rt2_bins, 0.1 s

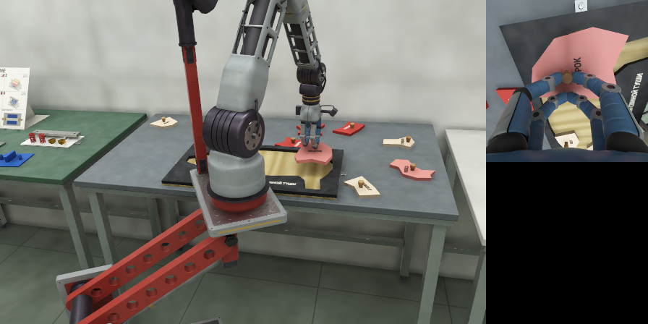R 599 276 93, -1 -1 -100, -60 -80 1, 11, tips 18 -13 146, 18 14 146, -18 5 145, -18 -5 145. Base. Camera 51 -1024 739, 20 87 -45, 97 -25 -6

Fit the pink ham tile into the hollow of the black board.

0 129 127 125 128 128 128 255 128 128 128 128 128 128 128 128 128 128 128 128 128 128 128
